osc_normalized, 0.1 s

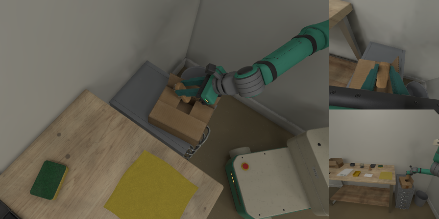R 471 -369 801, 53 -40 -75, -60 -80 1, 35. Camera 667 23 1572, -14 -37 -92, -98 17 8

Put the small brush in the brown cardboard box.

[-0.006, 0.008, -0.029, 0.001, -0.010, 0.000, 1.00]
